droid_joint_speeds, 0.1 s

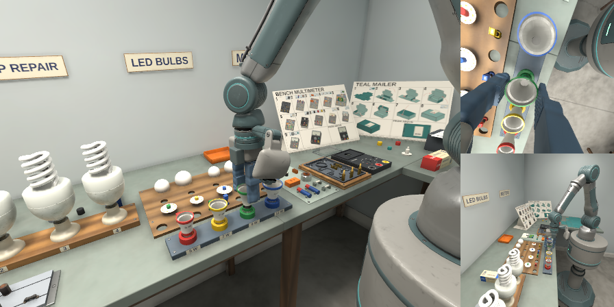R joints -35 21 127 3 36 -58, 359 237 77, -6 0 -100, -100 -1 6, 50. Torso joints 136. Base. Camera -42 502 385, 82 -43 -37, -48 -87 -6

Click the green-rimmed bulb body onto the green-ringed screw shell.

[0.00, 0.05, 0.01, 0.00, -0.06, -0.01, 0.60, 0.000, 0.000, 0.000, 0.00]
